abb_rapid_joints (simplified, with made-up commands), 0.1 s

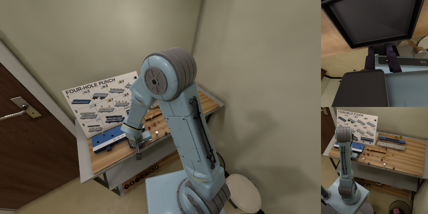R joints -27 26 16 134 -25 25 36, 332 230 34, 0 0 -100, 29 -96 0, 23. Torso joints 471. Head -12 45. Camera 20 168 641, 69 -14 -71, -20 -98 0
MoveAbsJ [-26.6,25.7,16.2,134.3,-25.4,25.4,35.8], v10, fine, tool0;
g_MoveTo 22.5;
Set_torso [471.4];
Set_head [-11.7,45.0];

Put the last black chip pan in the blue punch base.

MoveAbsJ [-26.8,26.2,16.0,133.7,-25.6,25.5,35.9], v30, fine, tool0;
g_MoveTo 0.0;
Set_head [-11.6,45.0];
